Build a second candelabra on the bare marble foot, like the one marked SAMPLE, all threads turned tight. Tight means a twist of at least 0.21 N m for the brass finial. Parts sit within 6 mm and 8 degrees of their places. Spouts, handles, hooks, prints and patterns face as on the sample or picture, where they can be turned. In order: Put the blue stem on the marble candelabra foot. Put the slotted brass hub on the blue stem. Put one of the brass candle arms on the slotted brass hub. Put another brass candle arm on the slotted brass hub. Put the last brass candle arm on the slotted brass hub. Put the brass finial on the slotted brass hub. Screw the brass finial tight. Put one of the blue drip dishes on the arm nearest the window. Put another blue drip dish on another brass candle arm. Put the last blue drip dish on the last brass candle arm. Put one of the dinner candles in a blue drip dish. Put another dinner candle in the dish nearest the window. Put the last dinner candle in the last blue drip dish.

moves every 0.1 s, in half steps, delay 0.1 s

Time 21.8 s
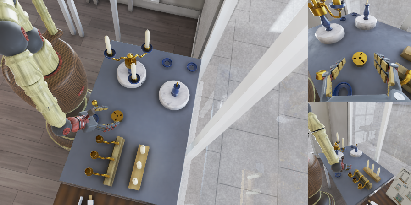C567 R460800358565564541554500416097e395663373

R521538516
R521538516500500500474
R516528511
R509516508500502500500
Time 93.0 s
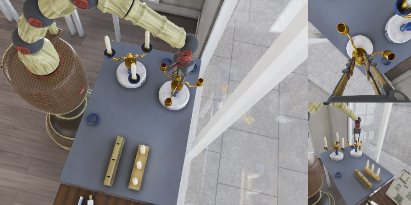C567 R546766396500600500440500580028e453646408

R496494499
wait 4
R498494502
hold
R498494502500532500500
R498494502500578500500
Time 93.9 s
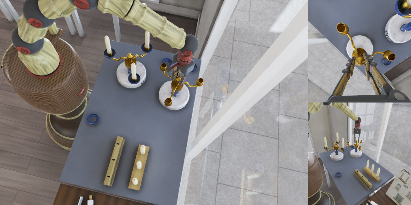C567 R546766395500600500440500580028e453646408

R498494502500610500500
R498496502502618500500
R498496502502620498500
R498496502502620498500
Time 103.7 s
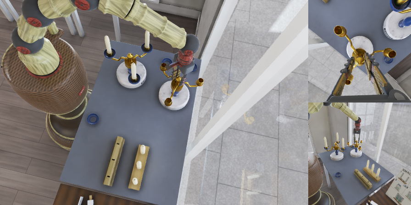C567 R546766395499600499441500580036e453647408

R496496499500384502500
R498496500500384502500
R498496500500384500500
R496498499502386500500
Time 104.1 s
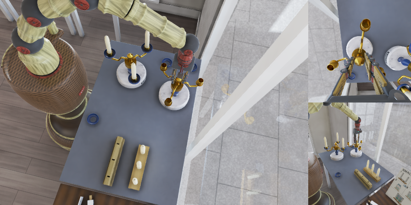C567 R546766395499600499401499513036e453647408

R496496497500386500500
R498496498500384500485
R498496500500384500500
R496496499500392502500
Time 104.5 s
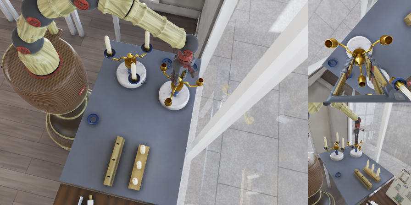C567 R546766395499600499422499437036e453647408

R496496499500430500500
R496496499500472500500
hold
R496496497500500500500
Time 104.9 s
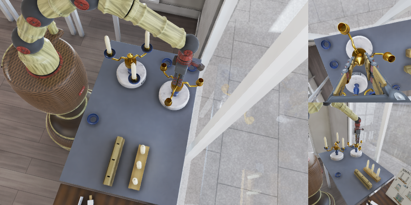C567 R546766395499600499463499407029e453647408

hold
hold
R496496497500500500490
hold
hold
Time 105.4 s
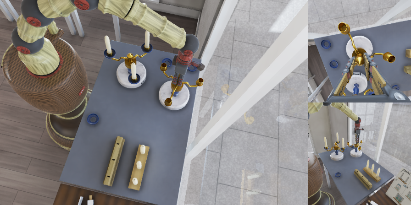C567 R546766395499600499463499407028e453647408

R496496497500548500500
R496496497500594500500
R496496497500618498500
R496496497500620498500
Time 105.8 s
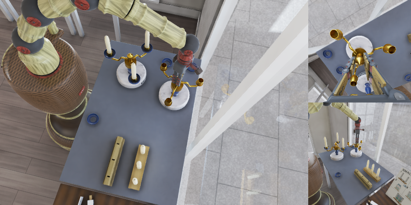C567 R546766395499600499430499429028e453647408

R496496497500622498500
R496496497500622498500
R496496497498622498500
R496496497498622498500
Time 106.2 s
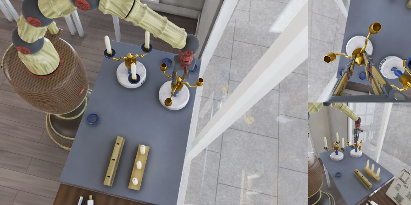C567 R546766395499600500400499504028e454648408

R496496497498622498500
R496496497498622498500
R496496497498622498500
R494496497498622498500
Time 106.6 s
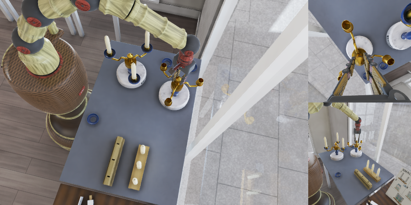C567 R546766395498600500436499577028e454648408

R494496497496620497500
R496496499496620497500
R496496499496622497500
R496496499496622499500
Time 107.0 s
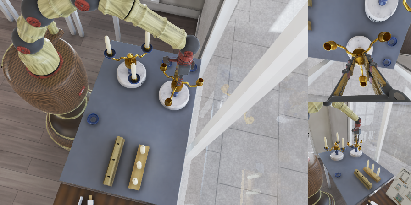C567 R546767395499600501514500599028e453648407

R496496499498620500500
R496496499498620500500
R496496499498620500500
R496496499498620500500
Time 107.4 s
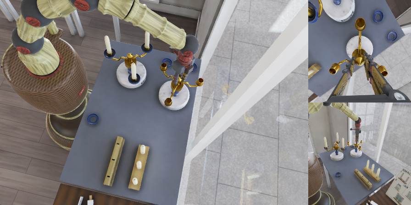C567 R546767395499600500583500555028e453648408

R496496499498618500500
R496496499498618500500
R496496499498620500500
R496496499500620500500
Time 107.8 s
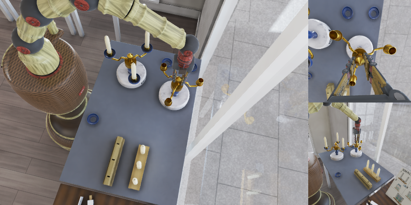C567 R546767395499600500597501476028e453648408

R496496499500620500500
R496496499498614498510
R496496499498590498508
R496496497500560500500
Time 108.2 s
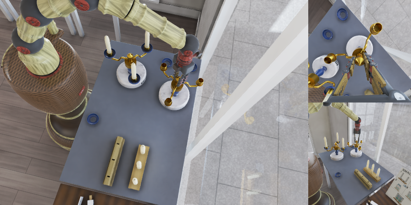C567 R546767395499600500550500413028e453648408

R496496497500544500500
R498496498498540498500
R498496500498538498500
R498496502500536500500
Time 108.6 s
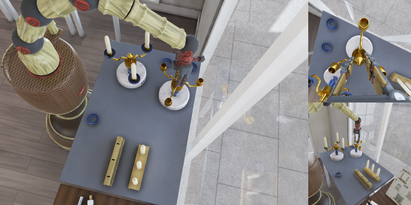C567 R546767395499600499519499402036e453648408

R496496499500522500500
R498496500500500500500
R496496499500454500500
R496496499500412500500
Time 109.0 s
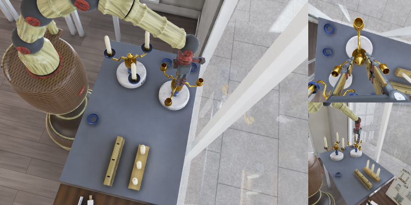C567 R546767395499600499511500401036e453648408

R496496497500386500500
R498496498500380500500
R498496500500380502500
R496498499500380502500
